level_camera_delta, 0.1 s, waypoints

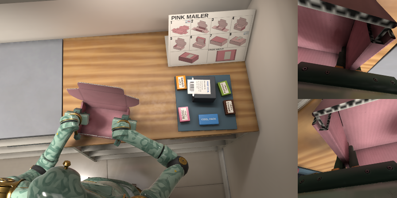R -100 1423 356, 7 89 46, -99 0 15, 9. L -327 1437 392, 7 88 47, -99 0 15, 9. Base. Camera 2306, 1 95 31, 100 -1 0

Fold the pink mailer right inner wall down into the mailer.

R499508500500500499499 L499501500501499499491 B500500500
